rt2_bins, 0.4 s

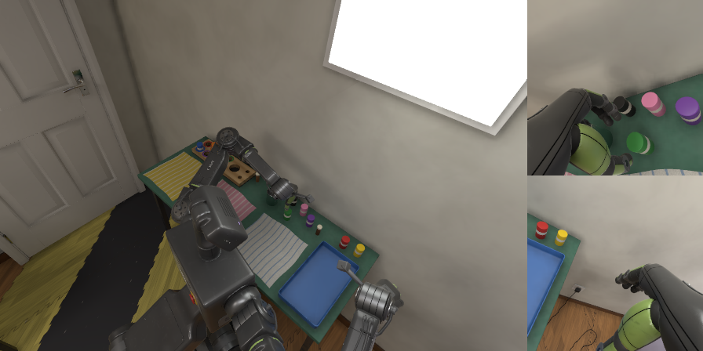R 338 -372 254, 0 0 -100, 100 0 0, 96, tips 15 -12 123, 21 106 124, 4 106 125, -13 107 122, -28 104 102. L 441 117 111, 0 0 -100, -82 -57 0, 47, tips 15 -16 124, 24 -78 125, 6 -78 125, -10 -40 66, -21 -39 59. Base. Camera -120 -431 1076, 42 55 -72, 83 -56 5

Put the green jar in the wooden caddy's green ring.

0 128 128 128 128 128 128 0 128 128 128 128 128 128 128 128 128 128 128 128 128 128 128 128 127 115 128 127 128 129 128 128 128 128 128 128 128 128 128 128 128 128 128 128 128 128 128 128
